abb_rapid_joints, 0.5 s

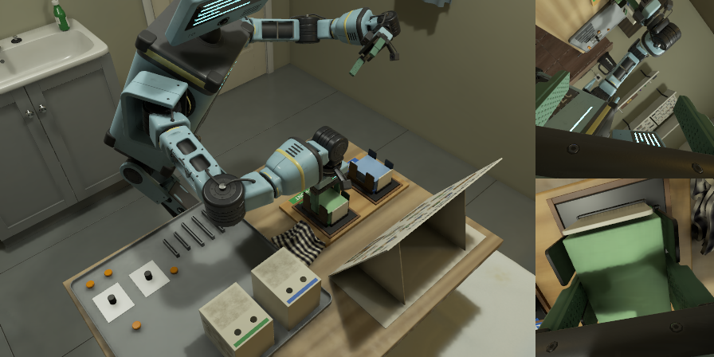R joints 109 46 -79 101 -97 95 90, 524 -241 66, 0 0 -100, -58 -81 0, 75. L joints 99 42 -49 68 -36 94 -130, 557 202 254, -29 -94 -20, 49 -33 81, 110. Torso joints 366. Base. Camera 637 -1148 1029, -21 69 -69, 96 26 -4
T_ROB_R: MoveAbsJ [108.7,46.0,-78.7,101.0,-97.0,94.7,89.5], vmax, fine, tool0;
T_ROB_R: g_MoveTo 75.2;
T_ROB_L: MoveAbsJ [98.7,41.6,-49.4,67.7,-36.3,94.0,-129.6], vmax, fine, tool0;
T_ROB_L: g_MoveTo 110.0;
Set_torso [366.3];
Set_base [0.0,0.0,0.0];

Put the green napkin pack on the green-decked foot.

T_ROB_R: MoveAbsJ [108.9,46.1,-80.2,100.8,-97.1,93.2,89.5], vmax, fine, tool0;
T_ROB_R: g_MoveTo 69.3;
T_ROB_L: MoveAbsJ [98.7,41.5,-49.5,67.6,-36.3,94.0,-129.6], vmax, fine, tool0;
Set_base [-0.1,-0.1,0.0];
